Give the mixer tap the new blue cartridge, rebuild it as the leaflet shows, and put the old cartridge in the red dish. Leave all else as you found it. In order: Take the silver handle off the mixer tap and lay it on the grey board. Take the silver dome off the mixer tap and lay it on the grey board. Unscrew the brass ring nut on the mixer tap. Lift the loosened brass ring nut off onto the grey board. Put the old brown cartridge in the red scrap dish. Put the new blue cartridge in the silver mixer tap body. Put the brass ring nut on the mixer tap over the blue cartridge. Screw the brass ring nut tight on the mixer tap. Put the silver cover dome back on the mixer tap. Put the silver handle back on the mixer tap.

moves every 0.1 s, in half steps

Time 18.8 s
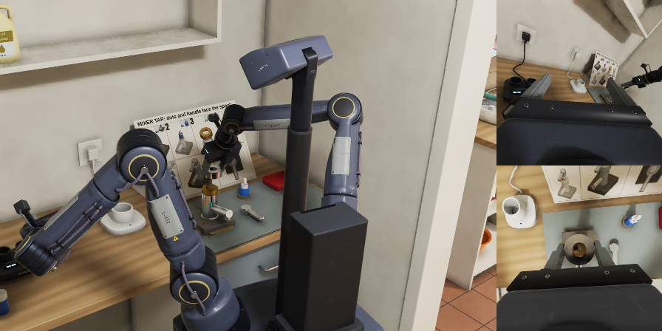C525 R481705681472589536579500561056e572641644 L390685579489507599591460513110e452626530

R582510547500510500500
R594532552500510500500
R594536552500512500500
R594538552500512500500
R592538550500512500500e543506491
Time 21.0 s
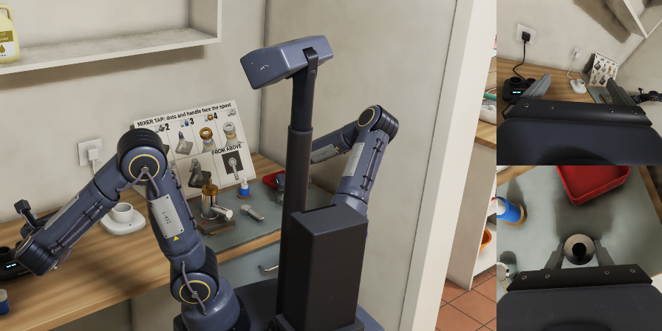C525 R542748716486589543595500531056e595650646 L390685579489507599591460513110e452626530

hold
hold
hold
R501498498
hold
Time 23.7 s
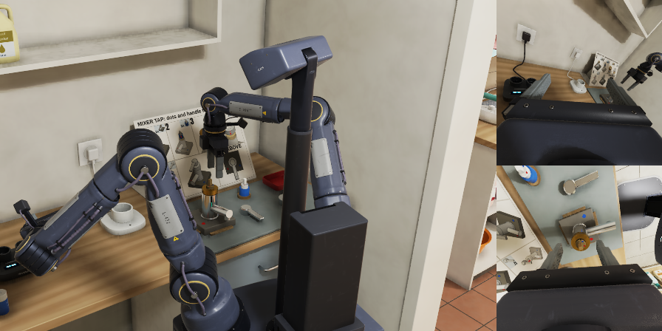C525 R481706679501600500535500406066e552645646 L390685579489507599591460513110e452626530

R485516490
R494512495
hold
hold
hold
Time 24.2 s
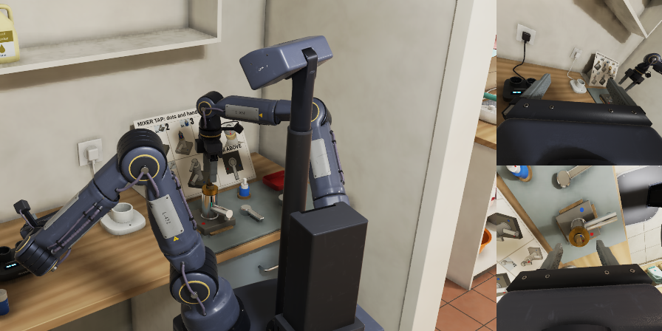C525 R478709677500600500531500405066e550646647 L390685579489507599591460513110e452626530

R502518499
R502538499
R504544499
R504540499
R504532499
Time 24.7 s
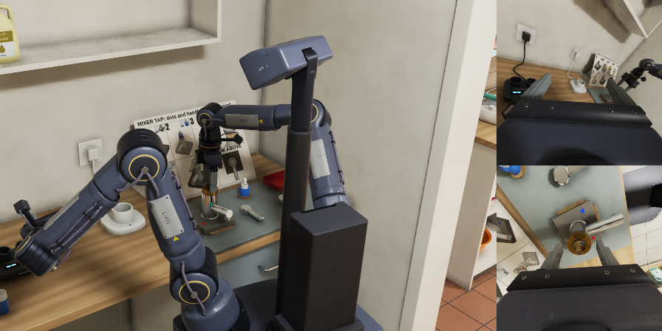C525 R478719677500600500532500405066e550647649 L390685579489507599591460513110e452626530

R504526499
R502512499
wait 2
R502498499500500500460
R502498499500500500460
R501500498500500500460
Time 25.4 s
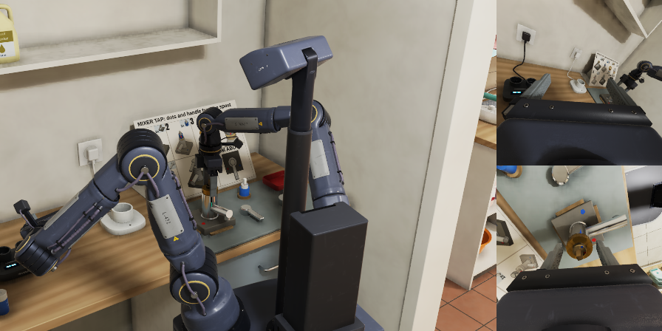C525 R478721678500600500532500405063e550648649 L390685579489507599591460513110e452626530

R501500498500500500460
R504498499500500500460
R504498499500500500490
R504498499500500500490
R502498499500500500490
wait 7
R502498499500454500500
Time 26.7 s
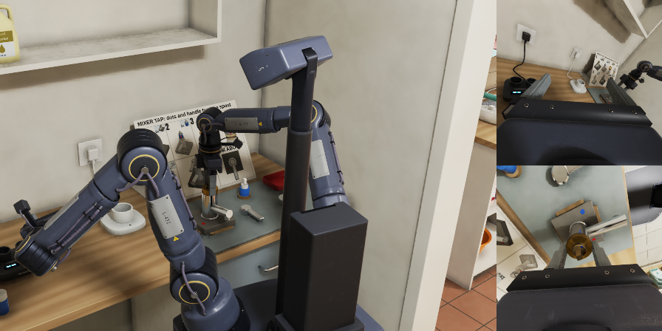C525 R478721677500600500532500405048e550648649 L390685579489507599591460513110e452626530

R502498499501408502500
R502498499501392502500
R502498499501392502500
R502498499501388502500
R502498501501388502500
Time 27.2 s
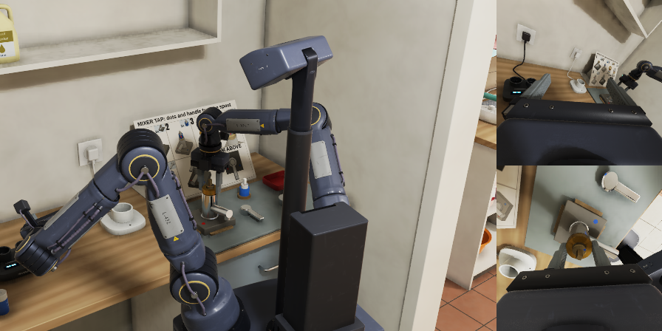C525 R478721677501600500596499473047e552652654 L390685579489507599591460513110e452626530

R502498501501392502500
R502498499501390502500
R500498500501390502500
R500498500501392502500e506526521
R500498500498392501500
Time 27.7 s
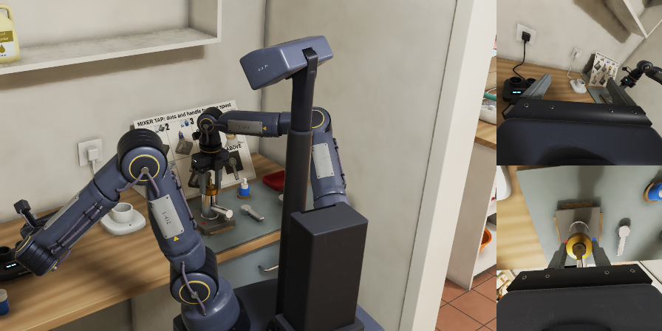C525 R479721677501600500572499569047e554658658 L390685579489507599591460513110e452626530

R500498500498390501500
R500498500499390502500
R500498500499392502500
R499498498499392502500
R499498498498390501500
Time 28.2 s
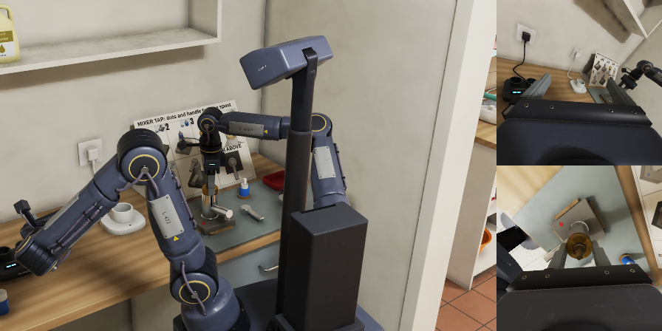C525 R479721678501600501476499597047e555663662 L390685579489507599591460513110e452626530

R499498498498390501500
R499498498498390501500
R499498498498392501500
R499498496498390501500
R501498496498388499500
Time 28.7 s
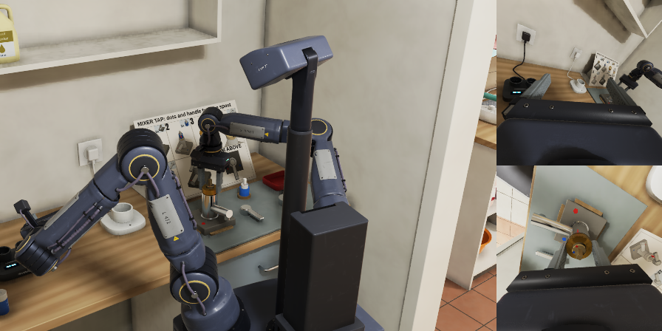C525 R478721678500600501404500528047e556668665 L390685579489507599591460513110e452626530

R501498496498390499500e495526512
R501498496498390499500
R501498498499396498500
R501498498499436498500
hold
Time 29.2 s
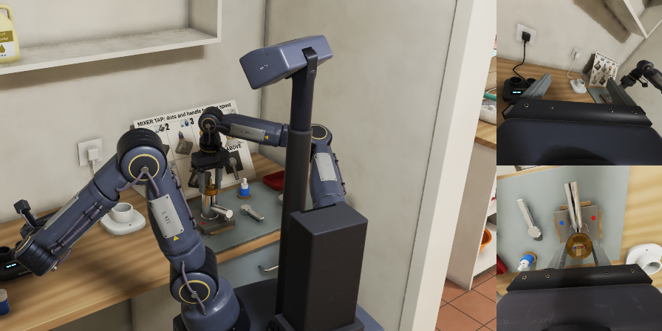C525 R478721678499600500418500442047e555673667 L390685579489507599591460513110e452626530

R503498497499496498500
hold
hold
R503498497499500498514
R503498497499500498510
hold
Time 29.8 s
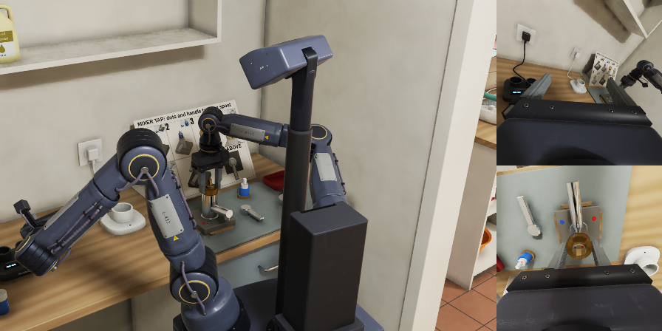C525 R478721678499600500420500441052e555673667 L390685579489507599591460513110e452626530

hold
R502500499500508500500
R502500499500548500500
R502500499500588500500
R502498499500604500500
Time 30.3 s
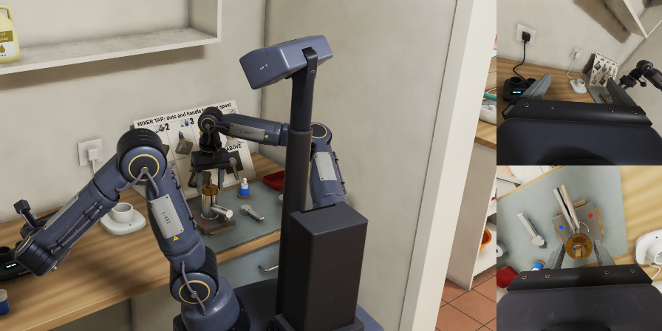C525 R478721677500600500404500471057e555672666 L390685579489507599591460513110e452626530

R502498499500610500500
R501498498500608500500e500488494
R501498498500610500500
R504498499500608500500
R502498499500610500500
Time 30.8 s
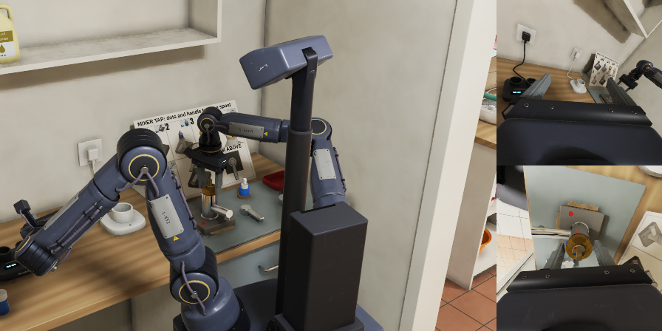C525 R478721677500600500427501569057e555667664 L390685579489507599591460513110e452626530

R502498499500610500500
R502498499501610502500
R502498499502610501500
R504498499500610500500
R501500498500610500500
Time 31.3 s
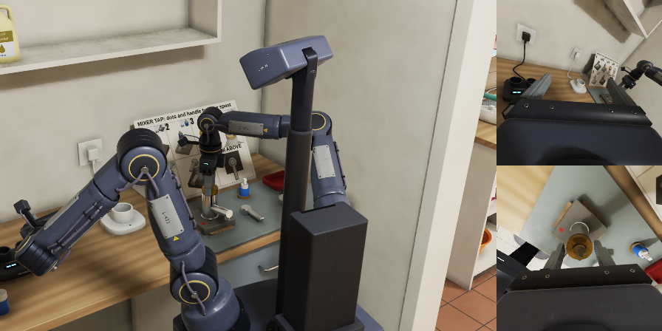C525 R478721677500600500522500597057e555661660 L390685579489507599591460513110e452626530

R502498499500612500500
R502498499500610500500e495486489
R504498499500610500500
R502498499500608500500
R501498498500610500500
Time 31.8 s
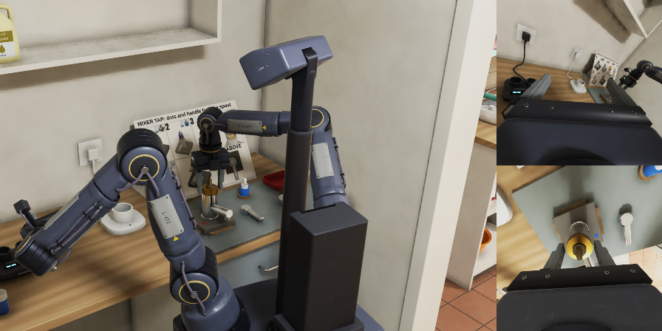C525 R478721677500600500596500529057e553656657 L390685579489507599591460513110e452626530

R502498499500610500500
R502498499500610500500
R504500499500610500500
R502498499500608500500
R502498499500612500500
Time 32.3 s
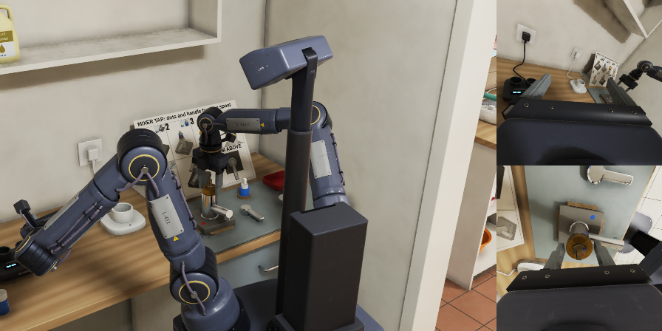C525 R478721677500600500572500430057e551650652 L390685579489507599591460513110e452626530

R502498499500600500500
R504498499500564500500
hold
hold
hold
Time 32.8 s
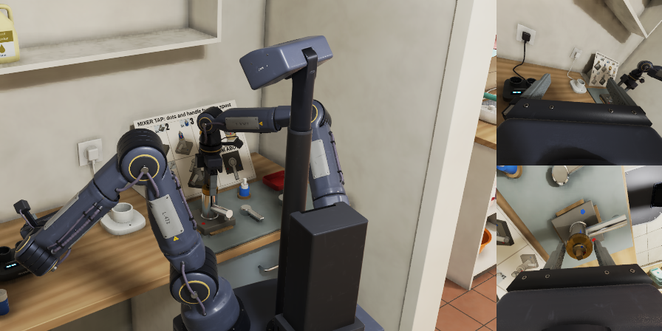C525 R478721678500600500531500405057e550648649 L390685579489507599591460513110e452626530

R501500498500500500460
R501500498500500500460
R502498499500500500460
hold
hold
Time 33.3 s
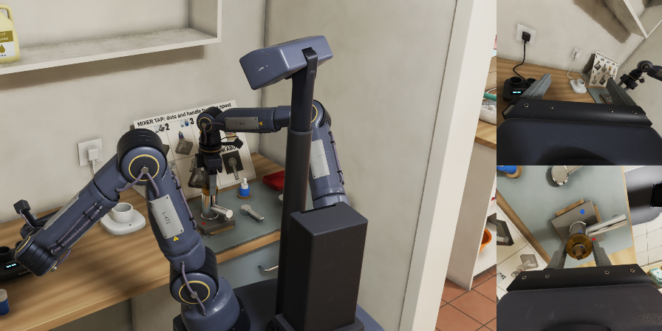C525 R478721677500600500531500405048e550648649 L390685579489507599591460513110e452626530

R502500499500500500490
R502500499500474500490
R502498499500430500490
R502498499500400500500
R502498499500392500500
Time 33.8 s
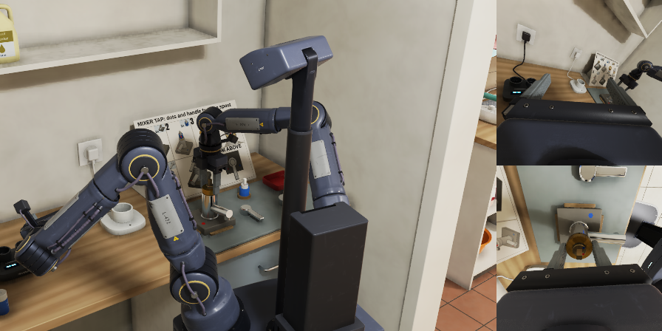C525 R478721677500600500577500436048e551650651 L390685579489507599591460513110e452626530

R502498499500392500500e511522522
R502498499500390500500
R502498499500390500500
R502498499500390500500
R502498499500390500500
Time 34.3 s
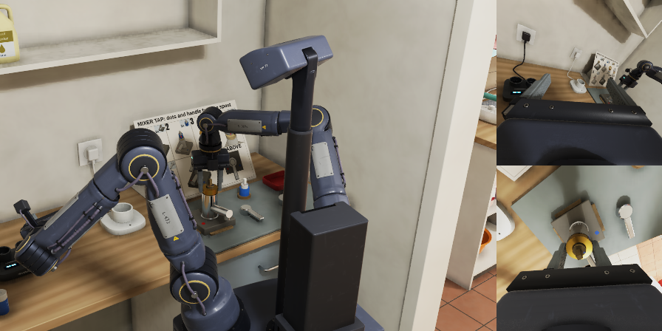C525 R478721677500600500594500534048e553655656 L390685579489507599591460513110e452626530

R502498499500390500500
R502498499500392500500
R502498499500392500500
R500498500500390500500
R500498500500388500500
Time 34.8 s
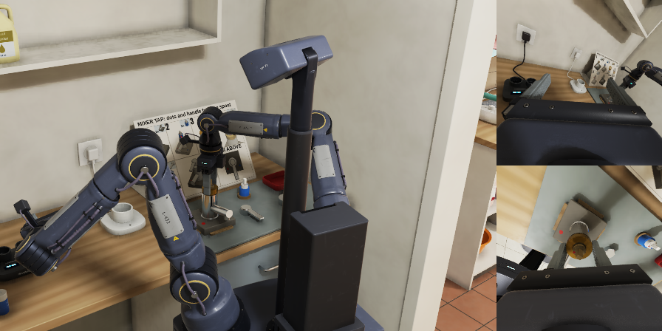C525 R478721677500600500517500599048e555660660 L390685579489507599591460513110e452626530

R499498498498390501500
R499498498498392501500
R501498498498390501500e503528516
R501498498498390501500
R501498498498390501500
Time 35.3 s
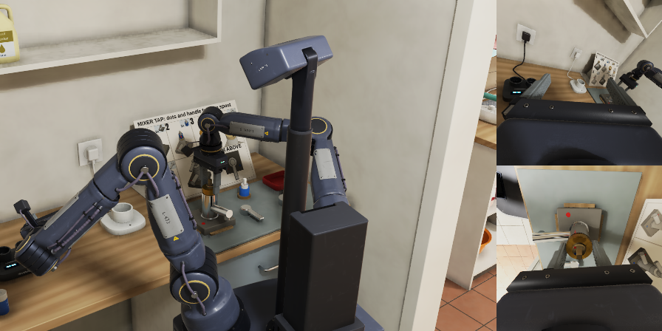C525 R478721678500600501424500565048e556666664 L390685579489507599591460513110e452626530

R501498498498390501500
R501498498500388500500
R501498498500390500500
R501498498500392500500
R501498498500390500500
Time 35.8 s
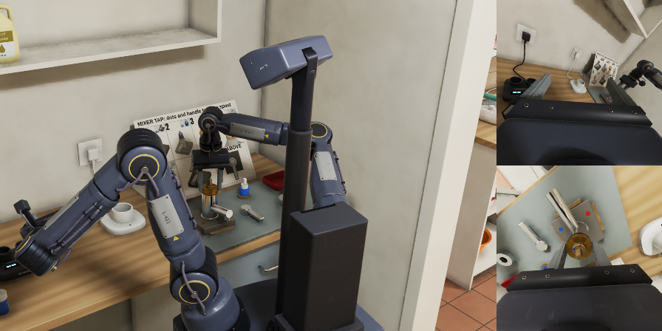C525 R478721678500600500406500466048e556671666 L390685579489507599591460513110e452626530

R501498498499412498500
R501498498500458500500
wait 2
R501498498500500500514
R501498498500500500509
hold
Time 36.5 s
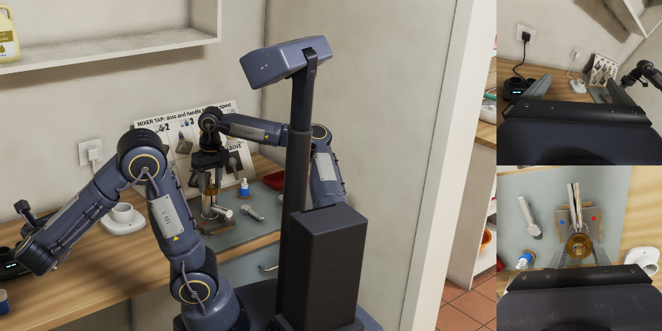C525 R478721678500600500420500441048e555673667 L390685579489507599591460513110e452626530

hold
R504500499500508500500
R504500501500548500500e498500501
R502500499500588500500
R502500499500606500500
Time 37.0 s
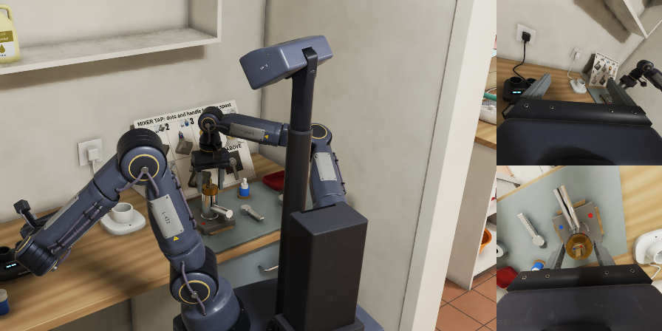C525 R478721677500600500404500472057e555672667 L390685579489507599591460513110e452626530

R502498499500610500500
R502498499500608500500
R502498499500608500500
R502498499500608500500
R501498498500610500500
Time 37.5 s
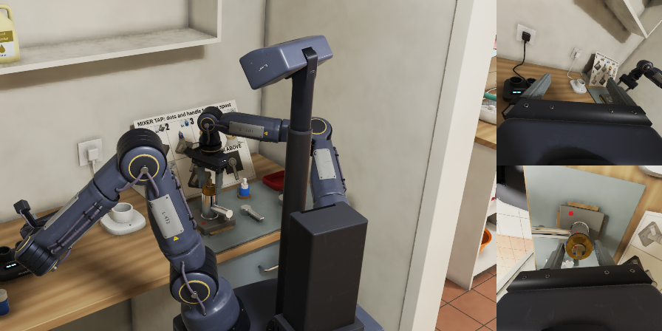C525 R478721677500600500427500569057e555666664 L390685579489507599591460513110e452626530

R502498499500610500500
R504498499500610500500e500486492
R502498499501612502500
R502498499502608499500
R501498498500610500500
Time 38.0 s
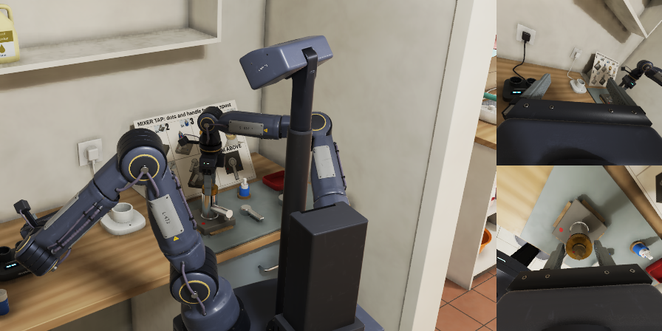C525 R478721677500600500524500597057e555661661 L390685579489507599591460513110e452626530

R502498499500608500500
R502498499500610500500
R501498498500610500500
R504498499502608499500
R502498499502610499500
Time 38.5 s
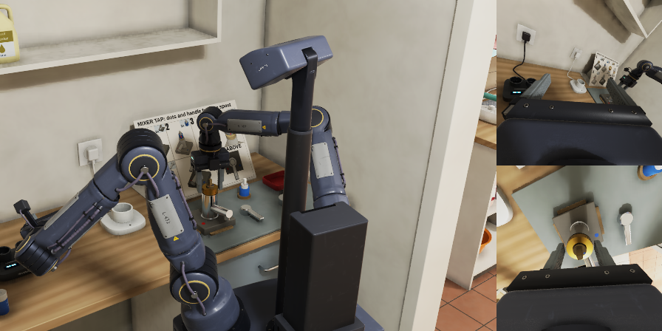C525 R478721677500600500596500528057e553655656 L390685579489507599591460513110e452626530

R502498499500610500500
R502498499501610502500
R504498499500610500500e495488489
R503498497500610500500
R502500499500608500500
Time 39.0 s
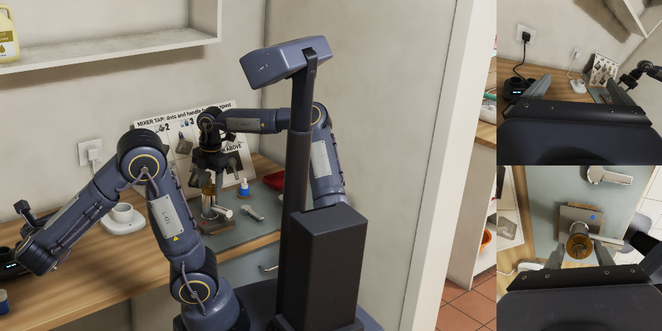C525 R478721677500600500572500431057e552651652 L390685579489507599591460513110e452626530

R502498499500600500500
R502498499500562500500
R502498499500524500500
hold
hold
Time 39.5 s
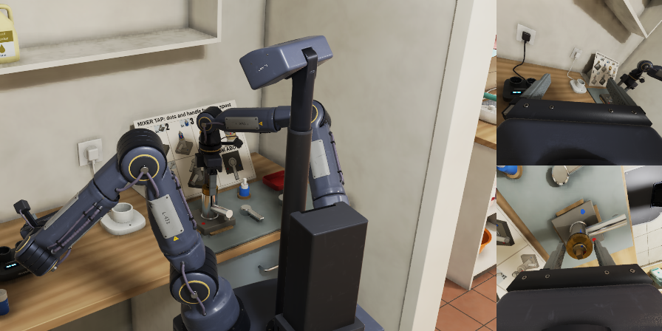C525 R478721678500600500531500405057e550649650 L390685579489507599591460513110e452626530

R503500497500498500460
R503500497500498500460
R502498499500500500460
R502498499500500500460
R502498499500492500490
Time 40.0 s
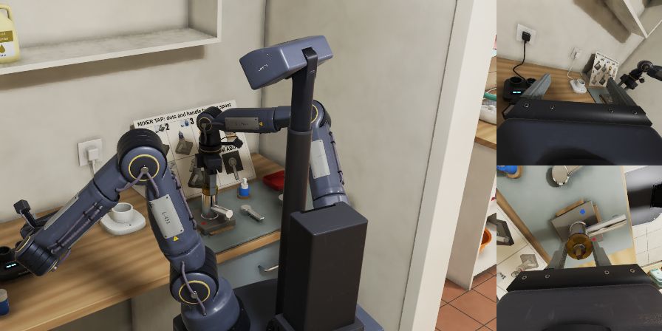C525 R478721677500600500532500405048e550649650 L390685579489507599591460513110e452626530

R502498499500454500490
R502496499501412502490
R502496499500394500500
R502496499500390500500
R502496499500390500500
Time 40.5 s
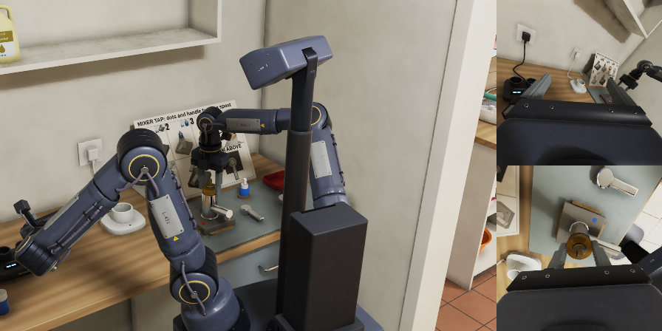C525 R478721677500600500593500463048e552652653 L390685579489507599591460513110e452626530

R502496499500390500500
R502496499500392500500
R502496499498390501500
R502496499498390501500
R502496499500390500500
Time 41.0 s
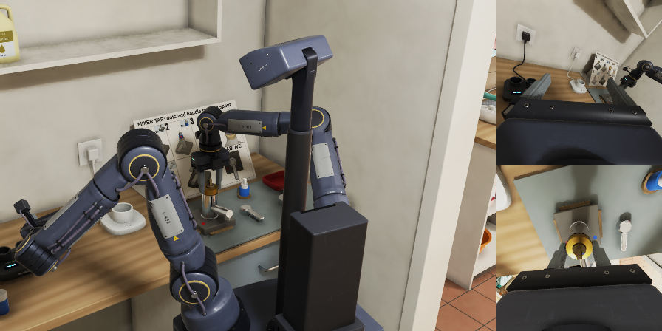C525 R478721677500600500579500561048e554657658 L390685579489507599591460513110e452626530

R502496499501390502500
R500496500501390502500
R500496500500390500500e503526518
R499496498500388500500
R499496498501390502500
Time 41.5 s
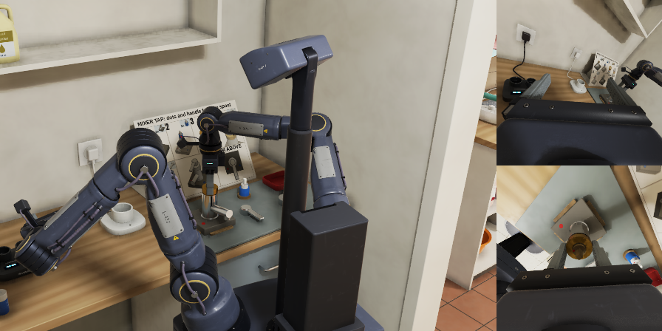C525 R478721678501600500485500599048e555663662 L390685579489507599591460513110e452626530

R501496498499392502500
R501496498498392501500
R501496498500390500500
R501496498500392500500
R501498498500390500500
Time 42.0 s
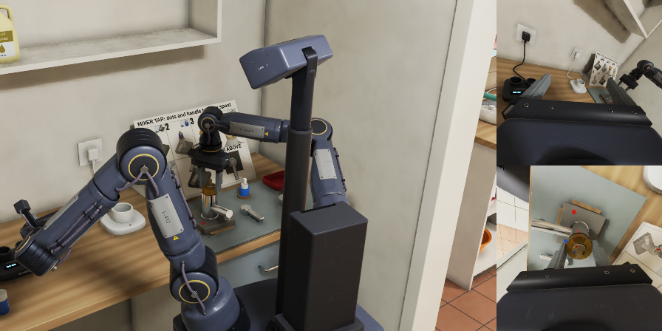C525 R478721678500600500407500538048e556668665 L390685579489507599591460513110e452626530

R501498498500390500500
R501496498500390500500e493524510
R501498498500390500500
R501498498500396500500
R501498498499438498500
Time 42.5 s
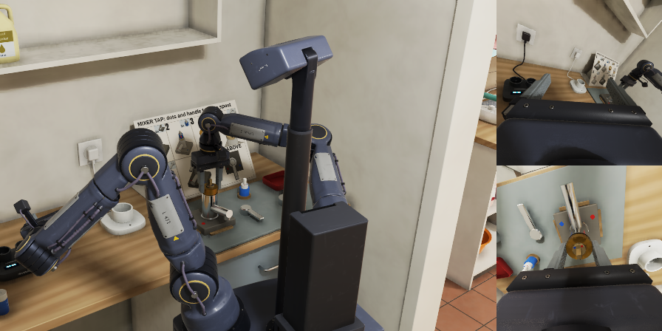C525 R478721678500600500417500444048e555673667 L390685579489507599591460513110e452626530

hold
R501498498500496500500
R501498498500500500500
R501498498500500500515
R501498498500500500509
hold
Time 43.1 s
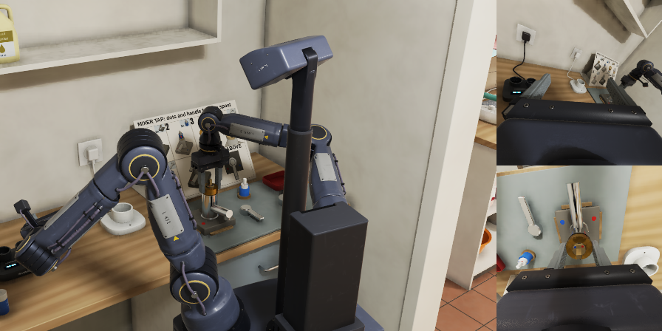C525 R478720677500600500420500440053e555674667 L390685579489507599591460513110e452626530

hold
R504498499500508500500
R504498501500548500500
R502500499500588500500
R501500498500604500500
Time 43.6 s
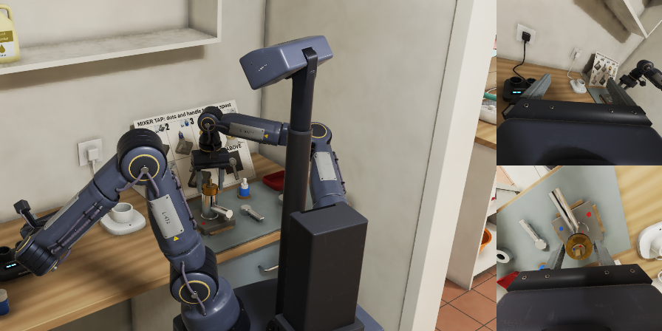C525 R478721677500600500402500482057e555672666 L390685579489507599591460513110e452626530

R502498499500610500500
R502498499500610500500e500488494
R502498499500612500500
R502498499500610500500
R504498499500608500500
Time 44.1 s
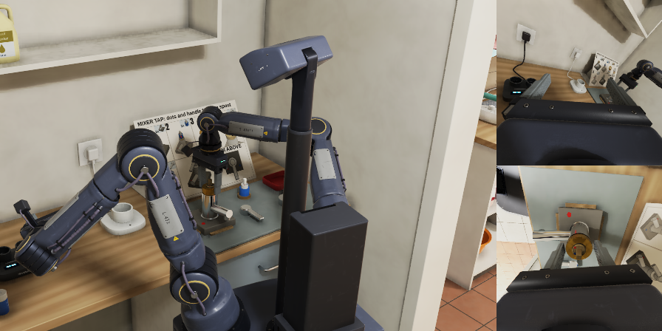C525 R478721677501600500435501576057e555667664 L390685579489507599591460513110e452626530

R502498499501610502500
R502498499501610502500
R502498499500608500500
R502498499500608500500
R501498498500610500500
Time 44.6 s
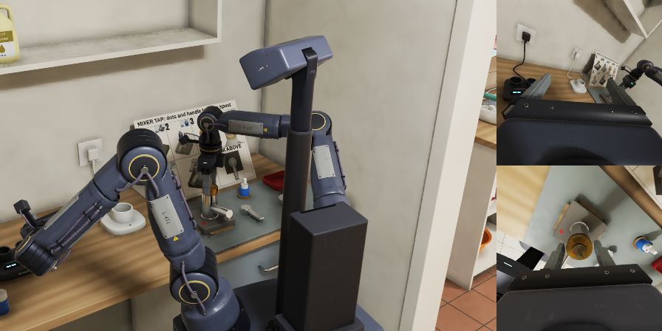C525 R478720677500600500534500594057e555661661 L390685579489507599591460513110e452626530

R504498499500612500500e497484490
R502498499500608500500
R502500499500608500500
R502498499502610499500
R501498498502610499500
